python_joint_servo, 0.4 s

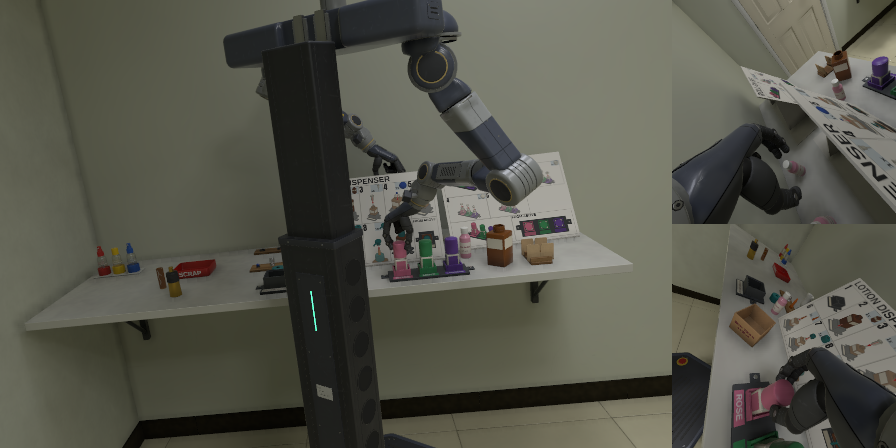R joints 67 29 -126 101 47 -52 -39, 258 19 94, -1 2 -100, 2 100 2, 29, tips 15 23 124, 24 67 125, 6 67 125, -10 43 56, -22 42 51. L joints 47 92 -122 76 -41 32 118, 541 204 225, 1 0 -100, -50 87 -1, 50, tips 16 -14 124, 24 -79 125, 6 -79 125, -10 -40 66, -21 -39 60. Torso joints 750. Base. Camera -987 -716 532, 77 59 -24, 58 -80 -12
right.servo_j([1.173, 0.513, -2.195, 1.767, 0.815, -0.903, -0.676])
right.gripper.move(0.029)
right.move_thumb(0.015, 0.023, 0.124)
right.move_index(0.024, 0.067, 0.125)
right.move_middle(0.006, 0.067, 0.125)
right.move_ring(-0.010, 0.043, 0.056)
right.move_little(-0.022, 0.042, 0.051)
left.servo_j([0.816, 1.599, -2.138, 1.329, -0.717, 0.567, 2.051])
left.gripper.move(0.050)
left.move_thumb(0.016, -0.014, 0.124)
left.move_index(0.024, -0.079, 0.125)
left.move_middle(0.006, -0.079, 0.125)
left.move_ring(-0.010, -0.040, 0.066)
left.move_little(-0.021, -0.039, 0.060)
torso.move(0.750)
base.move(0.000, 0.000, 0.000)

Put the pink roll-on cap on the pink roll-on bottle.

right.servo_j([1.207, 0.515, -2.231, 1.779, 0.777, -0.877, -0.624])
right.gripper.move(0.037)
right.move_thumb(0.014, 0.019, 0.124)
right.move_index(0.024, 0.072, 0.125)
right.move_middle(0.006, 0.072, 0.125)
right.move_little(-0.021, 0.042, 0.051)
left.servo_j([0.816, 1.601, -2.139, 1.331, -0.717, 0.566, 2.052])
left.move_index(0.024, -0.080, 0.125)
left.move_little(-0.021, -0.039, 0.059)
